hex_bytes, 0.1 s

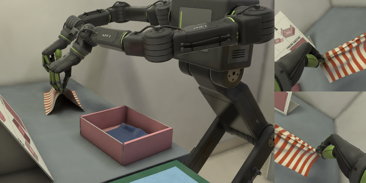R -349 338 1296, 3 100 -9, -93 -1 -36, 0, tips 14 41 125, 23 47 125, 5 50 125, -10 43 56, -22 42 51. L -267 346 1095, -3 100 8, 94 0 35, 0, tips 14 -41 125, 20 -47 125, 4 -51 125, -12 -47 122, -28 -49 109. Base. Camera 438, 1 31 95, 100 -3 0

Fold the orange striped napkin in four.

85F8257848077F07CCFFF8008008008008008008008008008008008008008008007C07FE7738097FE7DAFF5800800800800800800800800800800800800800800800800800800
